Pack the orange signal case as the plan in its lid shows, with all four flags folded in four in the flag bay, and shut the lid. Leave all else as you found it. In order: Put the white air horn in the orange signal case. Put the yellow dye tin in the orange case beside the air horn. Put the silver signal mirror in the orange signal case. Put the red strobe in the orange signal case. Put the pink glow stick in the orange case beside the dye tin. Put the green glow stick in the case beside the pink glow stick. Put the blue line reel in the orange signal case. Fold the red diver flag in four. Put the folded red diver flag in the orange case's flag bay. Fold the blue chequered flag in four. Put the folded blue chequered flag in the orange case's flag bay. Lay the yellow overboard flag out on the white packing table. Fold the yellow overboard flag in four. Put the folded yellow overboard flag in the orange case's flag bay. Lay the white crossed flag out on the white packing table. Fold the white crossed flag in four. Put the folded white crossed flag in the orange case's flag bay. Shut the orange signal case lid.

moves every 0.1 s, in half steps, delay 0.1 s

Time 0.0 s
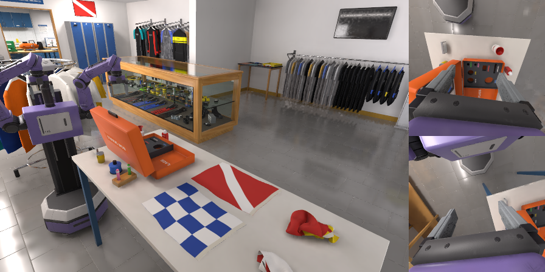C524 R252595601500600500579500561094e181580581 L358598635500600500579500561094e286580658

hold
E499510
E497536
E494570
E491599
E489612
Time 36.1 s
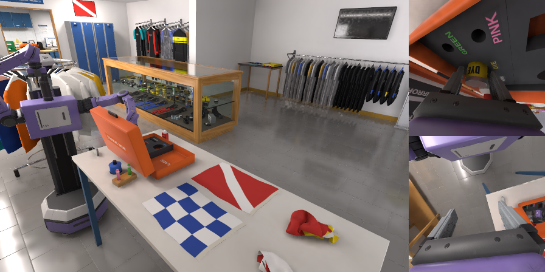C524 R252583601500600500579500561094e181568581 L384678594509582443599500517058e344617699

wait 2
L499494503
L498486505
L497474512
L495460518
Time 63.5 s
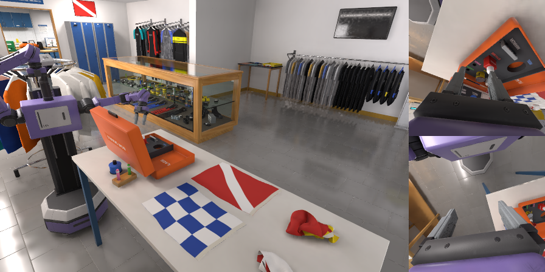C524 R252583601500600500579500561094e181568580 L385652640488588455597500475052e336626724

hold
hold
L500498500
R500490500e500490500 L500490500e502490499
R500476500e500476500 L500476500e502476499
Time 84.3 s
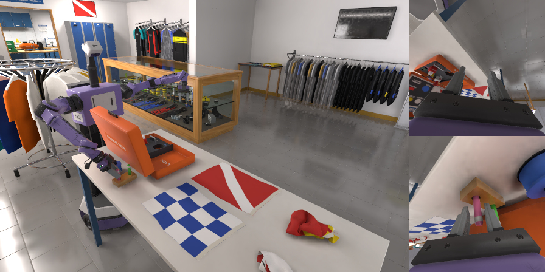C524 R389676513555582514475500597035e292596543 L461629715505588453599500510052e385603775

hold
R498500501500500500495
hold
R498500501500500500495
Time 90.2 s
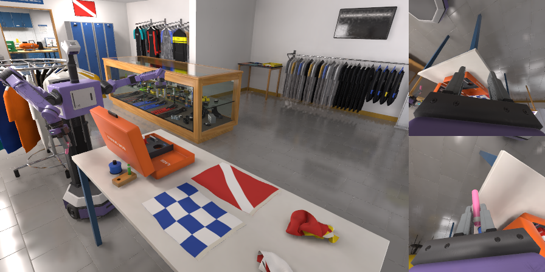C524 R299659558525597495518500598019e219562591 L408629747505588453599500510052e332603807

hold
hold
hold
Re492508493
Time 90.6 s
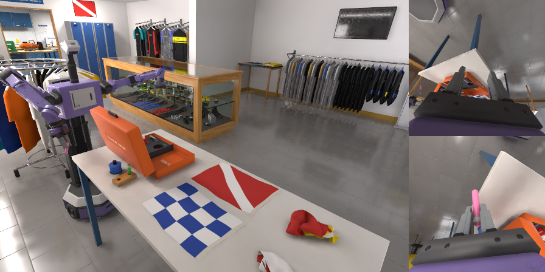C524 R298659558525597495518500598019e219562591 L408629747505588453599500510052e332603807

Re474528479
Re456550465
R500500500e446570455
Re444582452
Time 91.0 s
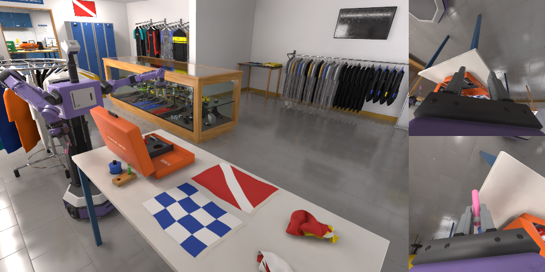C524 R298659559525597495518500598019e216565589 L408629747505588453599500510052e332603807

Re445590454
Re453596458
Re458598464
R500500500e467594470 L500500500500500500468
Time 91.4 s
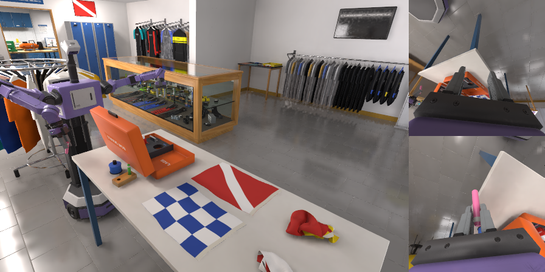C524 R298659559525597495518500598019e208578582 L408629747505588453599500510052e332603807

R503500508500504500500e480568480
R509500518500506500500e497534490
R522500539500512500500e518498497
R534498559500516500500
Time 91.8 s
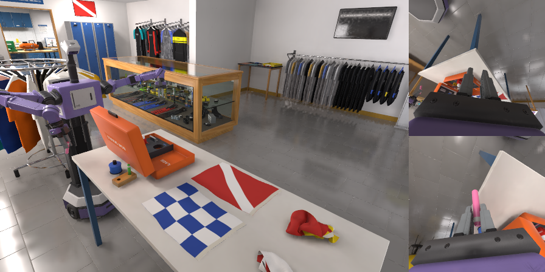C524 R298659559525597495519500598019e204590578 L408629747505588453599500510020e332603807

R548498581500522500500
R556500598500526500500
R559502606502528499500e583430520
R562502609502528499500e592432526
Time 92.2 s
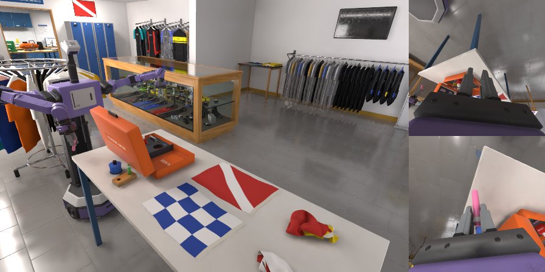C524 R305659570524597492529501596019e211583579 L408629747505588453599500510020e332603807

R563500610502528499500e600430537
R566500608500528497500
R572498603500528497500
R580496597499528496500
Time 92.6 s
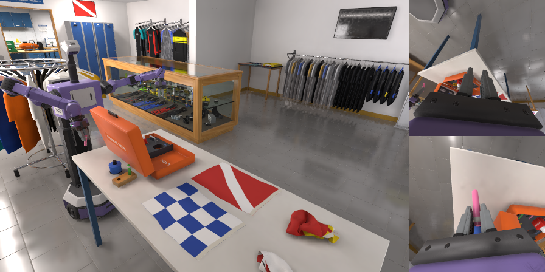C524 R315659586523597488544501590019e226572583 L408629747505588453599500510020e332603807

R588494591498526494500e615458566
R594492585496526491500e611468572
R598492581494524489500e608478574
R600490577494524489500e606484581
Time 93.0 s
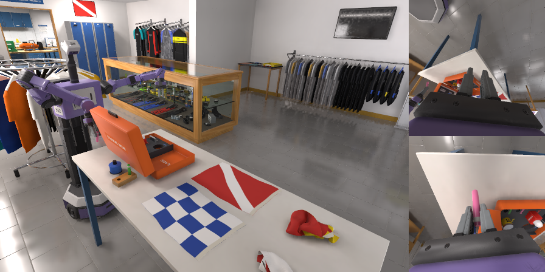C524 R328658600523596483556501583019e244564593 L408629747505588453599500510020e332603807

R602490576493522490500e601494584
R606490568492522489500e595502586
R609490556489520486500e591512584
R614490539485520484500e585520584
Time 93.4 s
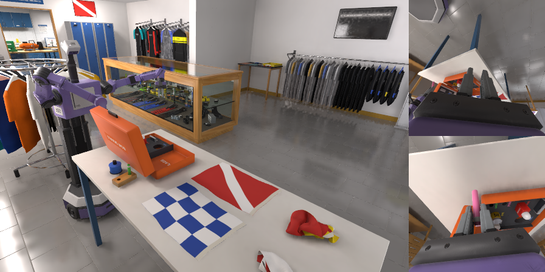C524 R344657612525594477566501575019e260562605 L408629747505588453599500510020e332603807

R620490520483518480500e582528579
R624492505479514478500e576540575
R617496492479512478500e569546566
R605504486480508480500e560556547
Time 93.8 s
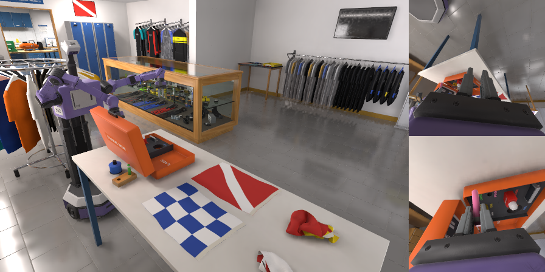C524 R362656616530589466574501567019e274566617 L408629747505588453599500510020e332603807

R582516483486506485500e550556530
R560528480490504490500e540554517
R538538481e530544510
R521542484496502495500e521536504
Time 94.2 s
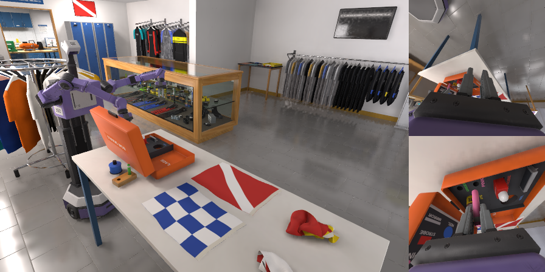C524 R376658615535583458577500564019e283575624 L408629747505588453599500510020e332603807

R510542490
R504538495499500498500
R500528497
R499520498
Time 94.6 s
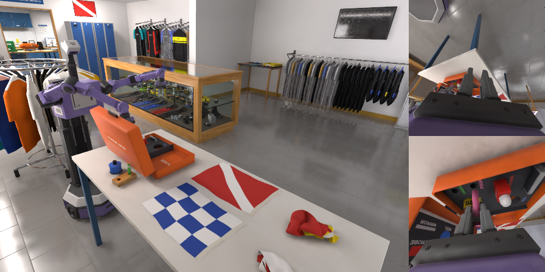C524 R379665613537582456577500564019e286580624 L408629747505588453599500510020e332603807

hold
hold
hold
hold
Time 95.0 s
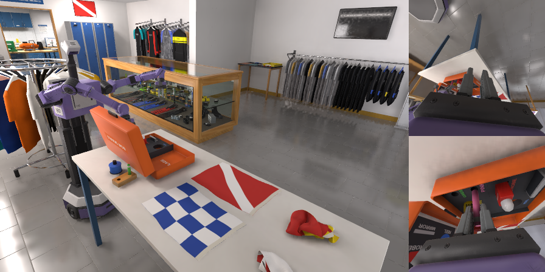C524 R379667613537582456577500564019e286581625 L408629747505588453599500510020e332603807

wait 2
R500502497
hold
R500504497
R500506497
R499510498
R500512500
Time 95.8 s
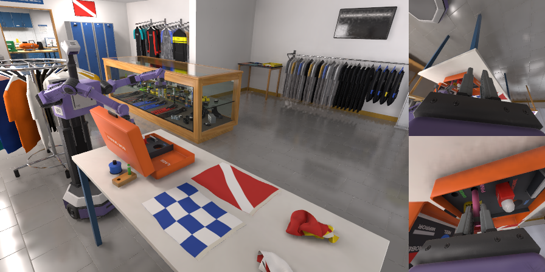C524 R379668612537582456577500564019e286582624 L408629747505588453599500510020e332603807

R500514500
R500516500
R500518500
R500520500
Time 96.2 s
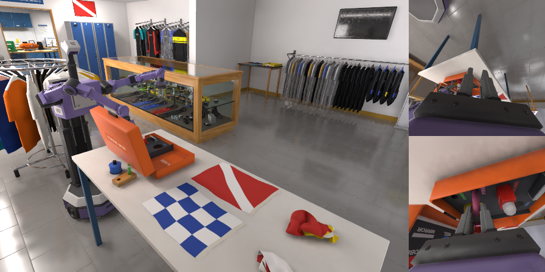C524 R379670612536582456577500564019e287583625 L408629747505588453599500510020e332603807

R500520500
R500520500
R499518498
R499516498
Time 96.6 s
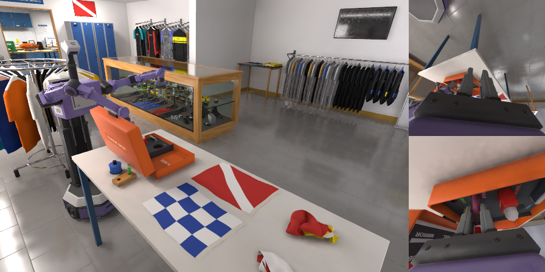C524 R379673612537582456577500564019e288584625 L408629747505588453599500510020e332603807

R499512498
R498508501
hold
hold
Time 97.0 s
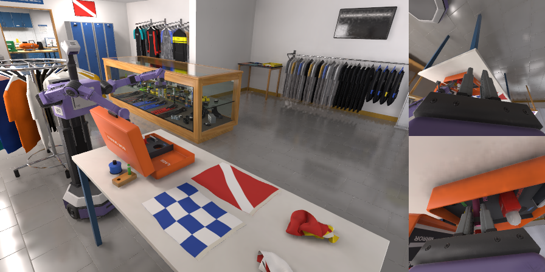C524 R379675612537582456577500564019e288585625 L408629747505588453599500510020e332603807

hold
R500500500
hold
hold
R500500500500500500517
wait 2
